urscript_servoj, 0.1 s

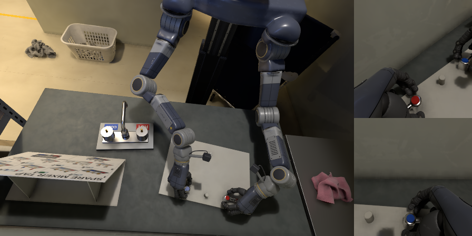R joints 12 52 -68 66 21 -54 79, 640 26 37, 12 43 -89, 97 -26 0, 39, tips 15 20 124, 23 74 125, 6 74 125, -10 40 66, -21 39 60. L joints 28 44 -27 56 54 -69 -16, 633 203 36, -11 -44 -89, -97 25 0, 39, tips 15 -20 124, 24 -73 125, 6 -74 125, -10 -40 66, -21 -39 59. Torso joints 629. Base. Camera 805 -75 828, -52 -2 -85, -24 96 12
servoj([0.2027, 0.9067, -1.1890, 1.1501, 0.3595, -0.9358, 1.3787]) # right
rq_move(152) # right
set_thumb([0.015, 0.020, 0.124]) # right
set_index([0.023, 0.074, 0.125]) # right
set_middle([0.006, 0.074, 0.125]) # right
set_ring([-0.010, 0.040, 0.066]) # right
set_little([-0.021, 0.039, 0.060]) # right
servoj([0.4840, 0.7744, -0.4636, 0.9738, 0.9458, -1.2034, -0.2822]) # left
rq_move(151) # left
set_thumb([0.015, -0.020, 0.124]) # left
set_index([0.024, -0.073, 0.125]) # left
set_middle([0.006, -0.074, 0.125]) # left
set_ring([-0.010, -0.040, 0.066]) # left
set_little([-0.021, -0.039, 0.059]) # left
set_torso([0.629])
set_base([0.000, 0.000, 0.0000])

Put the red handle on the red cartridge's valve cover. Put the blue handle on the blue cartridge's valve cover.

servoj([0.2050, 0.9049, -1.1897, 1.1531, 0.3577, -0.9373, 1.3792]) # right
rq_move(154) # right
set_thumb([0.015, 0.022, 0.124]) # right
set_index([0.023, 0.072, 0.125]) # right
set_middle([0.006, 0.072, 0.125]) # right
servoj([0.4839, 0.7752, -0.4635, 0.9733, 0.9461, -1.2037, -0.2817]) # left
rq_move(154) # left
set_thumb([0.015, -0.022, 0.124]) # left
set_index([0.024, -0.072, 0.125]) # left
set_middle([0.006, -0.072, 0.125]) # left
set_base([0.000, 0.000, 0.0003])
